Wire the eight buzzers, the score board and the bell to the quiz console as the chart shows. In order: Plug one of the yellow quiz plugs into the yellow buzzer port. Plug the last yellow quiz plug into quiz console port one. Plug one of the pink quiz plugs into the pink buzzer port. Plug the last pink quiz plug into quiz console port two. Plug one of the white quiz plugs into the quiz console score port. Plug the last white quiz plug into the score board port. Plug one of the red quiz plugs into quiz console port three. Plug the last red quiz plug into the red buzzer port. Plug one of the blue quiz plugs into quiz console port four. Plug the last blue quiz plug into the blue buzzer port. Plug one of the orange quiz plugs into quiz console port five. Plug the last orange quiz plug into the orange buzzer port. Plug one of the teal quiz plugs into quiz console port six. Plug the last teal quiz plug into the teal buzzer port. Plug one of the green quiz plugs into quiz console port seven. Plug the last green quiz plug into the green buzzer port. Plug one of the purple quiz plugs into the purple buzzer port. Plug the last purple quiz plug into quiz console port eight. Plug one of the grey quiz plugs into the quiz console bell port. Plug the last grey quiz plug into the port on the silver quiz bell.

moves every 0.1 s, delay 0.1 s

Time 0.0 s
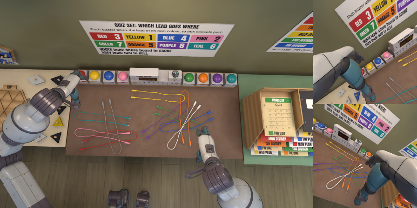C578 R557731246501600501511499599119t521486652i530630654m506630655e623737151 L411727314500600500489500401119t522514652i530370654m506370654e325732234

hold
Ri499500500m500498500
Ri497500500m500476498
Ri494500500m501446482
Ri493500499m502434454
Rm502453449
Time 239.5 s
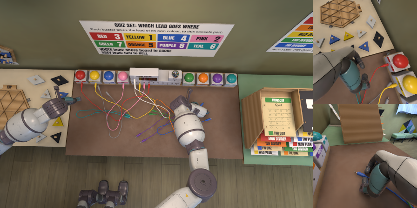C578 R578807309525590535580501440004t525540631i527574633m509554590e551710205 L384783316550578538584446500010t524464633i526420635m509446593e289744233

Rt499496503i499506502
Rt499496503i500503501m500500501
hold
Rt498496502
Ri499501500
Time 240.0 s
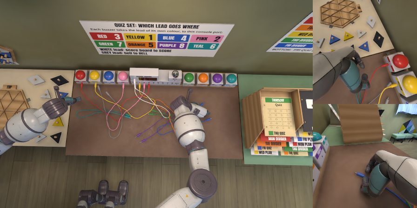C578 R578807309526590535580501440009t525538633i526580635m508554593e551710205 L384782316550578538584446500010t524464633i526420635m509446593e289744233

Rt498495502
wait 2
R499502501i500499500
R500501502t498496502
R503501505e497498506
R506501508
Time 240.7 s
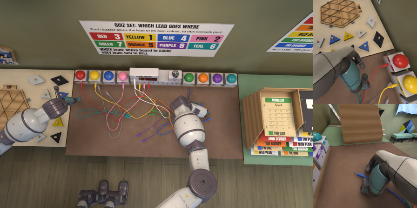C578 R579806310525590535580501440011t523536633i526580635m508554593e551710206 L384782316550578538584446500010t524464633i526420635m509446593e289744233

R505502507t500497502
R502504504
hold
R501504501t501498502
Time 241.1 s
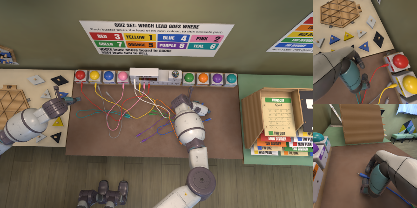C578 R580806311525590535580501440012t523535633i526580635m508554593e550710207 L384782316550578538584446500010t524464633i526420635m509446593e289744233

hold
Rt501499502
hold
Rt501502500i501496500
Rt500504500i500495500
R501503501i500495500
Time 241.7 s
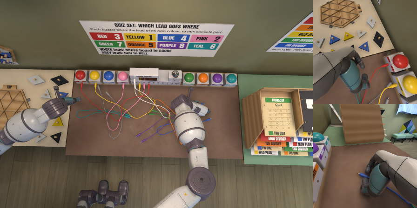C578 R580806311525590535580501440008t524537633i526577635m508554593e550710207 L384783316550578538584446500010t524464633i526420635m509446593e289744233

Ri501495500
Rt500502500i501495500
Rt500503500i501495500
Rt499503500i500495500
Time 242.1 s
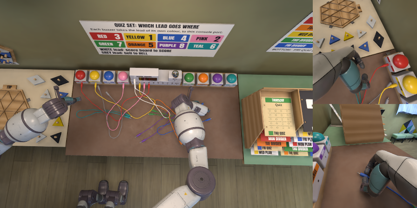C578 R580807312525590535580501440002t525540633i527571636m508554593e550710207 L384783316550578538584446500010t524464633i526420635m509446593e289744233

Rt499504500i500495500
Rt499500500i500499499
Rt500504498i501496497m500500497
Rt500507497i501493495m500499496
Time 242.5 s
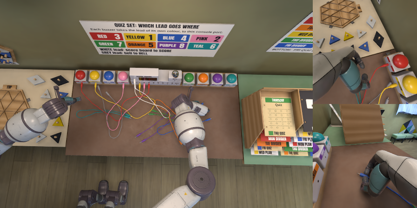C578 R580807312526590535580500440000t525542632i528568635m508554591e550710207 L384783316550578538584446500010t524464633i526420635m509446593e289744233

Rt500508497i501493496
Rt500508497i501493497m500500496
Rt501508497m500500496
Rm500500496
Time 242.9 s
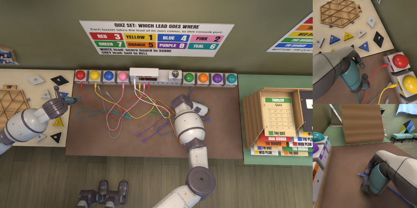C578 R580807312526590535580500440000t525542632i528567635m508554587e550710207 L384782316550578538584446500010t524464633i526420635m509446593e289744233

Ri502492496m500500496
hold
Rm500500496
hold
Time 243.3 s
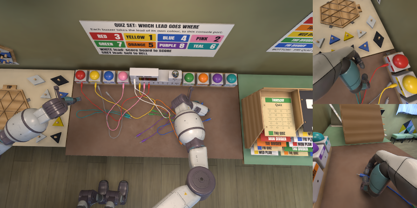C578 R580807311526590535580500440000t525542632i529567635m508554582e550710207 L384782316550578538584446500010t524464633i526420635m509446593e289744233

Rm500501497
hold
hold
R500499500t501509497m500501499
R500495500
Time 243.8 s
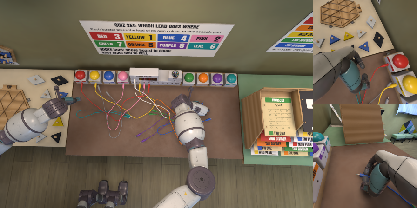C578 R580807311526590535580500440000t525542632i529567635m508555579e550710207 L384782316550578538584446500010t524464633i526420635m509446593e289744233

R501491501t501507497i500494497
R500488500t501504498i500496498
R499483499t501503499i500497499
R498479497
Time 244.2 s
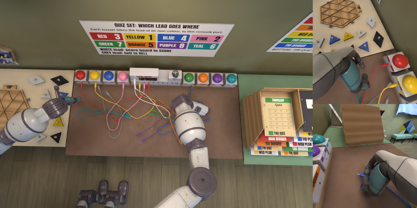C578 R580802311526590535580500440000t525542633i528568636m508556579e551708206 L384783316550578538584446500010t524464633i526420635m509446593e289744233

R495474493i500497498
R492473489t500505498i500495498e511485487
R492475489i501495498e510486488
R493482491t500506498e507490491
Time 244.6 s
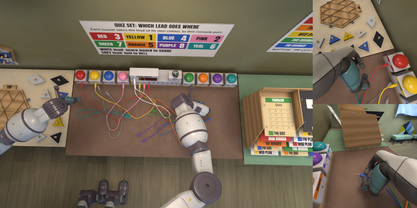C578 R578792308526590535580500440000t525542633i527568636m508556579e556703201 L384783316550578538584446500010t524464633i526420635m509446593e289744233

R496491495t501507497i501493496
Rt501506498i501494497
Rt501505498i501496497
hold
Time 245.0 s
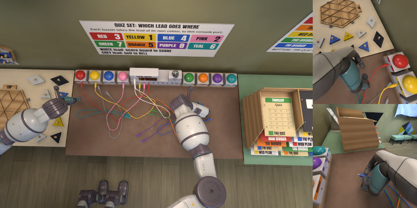C578 R576789306526590535580500440000t525543633i527567636m508556579e556701200 L384783316550578538584446500010t524464633i526420635m509446593e289744233

hold
hold
hold
hold
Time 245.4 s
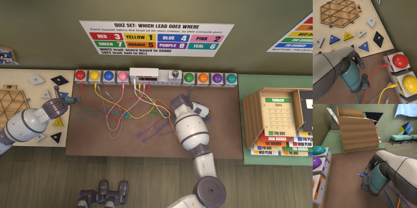C578 R576789306526590535580500440000t525543633i528568636m508556579e556701200 L384782316550578538584446500010t524464633i526420635m509446593e289744233

hold
R492498503502498502500 L509498498500503500500
R481496506504496505500 L519494495499507499500
R469493510506493509500 L531490491499512499500
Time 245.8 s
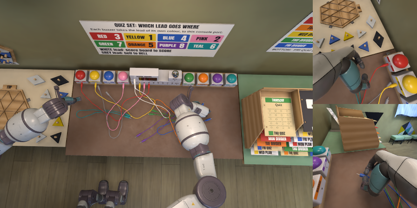C578 R574788308523590537581503442000t525543633i528568636m508556579e557701199 L386782316551578536584446498010t524464633i526420635m509446593e290744234

R462493512507491512500 L539489489498514499500e517496513
R457491515508489514500i501495498 L546492488498517499500e521496515
R456492515508489515500t501506497i501494497 L548496488498518499500e524497515
R455493515508489516500t501507497i501493497 L548504488498518499500e526502512
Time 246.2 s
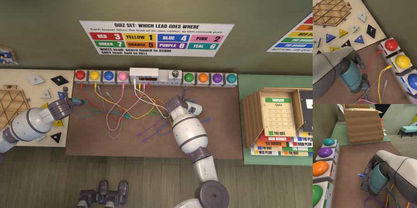C578 R558785313504588547586521454000t525543633i528568636m508556579e559700195 L403778311559578523581444482010t524464633i526420635m509446593e298743240

R454495513508489516500t501508497i501492496 L548509488498517499500e527503510
R453497512507489516500t501509496 L545515488497516499500e526505508
R453499511506488516500t501510496i502491495 L541517489498515499500e524505506
R453503509505488517500 L531515492498512499500
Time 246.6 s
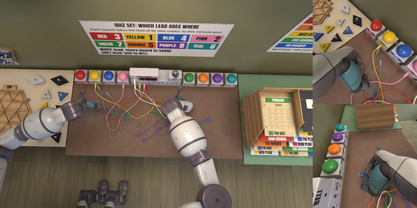C578 R538783318478581554585543469000t525543633i527568636m508556579e560700193 L422782306563578506574443465010t524464633i526420635m509446593e309745244

R452505508505488517500e501501497 L521510495499508499500
R451509505504489517500 L510505497
R450509505504489517500 L504502498500501500500
R453511506503489517500
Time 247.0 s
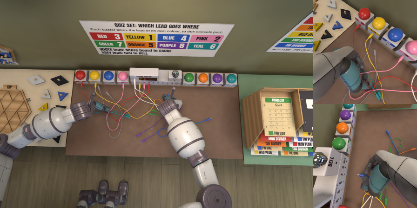C578 R515785321450569553575565487000t525543633i529568636m508556579e560702193 L430786303563577498570442459010t524464633i526420635m509446593e313746244

R458513510502490516500
R469514518502492513500e490511516
R480515524501494509500
R491511526501496506500
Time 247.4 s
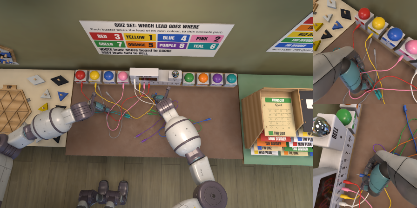C578 R501790327433557547563577497000t525543633i529568636m508556579e556706199 L430786303563578499570442459010t524464633i526420635m509446593e313746244

R498511522500498504500
R501505513
R500502505t501508496
Rt501506497i500494496
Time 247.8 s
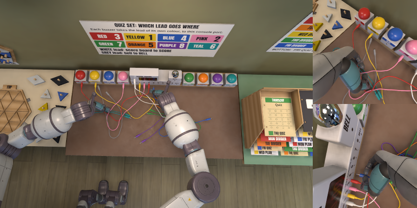C578 R500793333430555546561580498000t525543633i529568636m508556579e553709203 L430786303563578498570442459010t524464633i526420635m509446593e313746244

Rt501504498i499495497
R500500500i500495497
hold
hold
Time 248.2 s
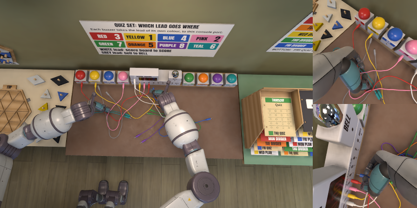C578 R500793333430555546561579498000t525543633i527568636m508556579e553709203 L430786303563578498570442459010t524464633i526420635m509446593e313746244

R500499502498500500500
R501499503496501500500
R500499505
R499500506
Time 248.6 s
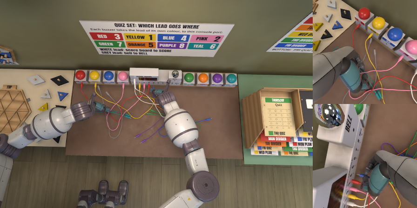C578 R500792334431556545561579495000t525543633i527568636m508556579e552709205 L430786303563578498570442459010t524464633i526420635m509446593e313746244

R499500506
R501500505
R501500505
R500500506
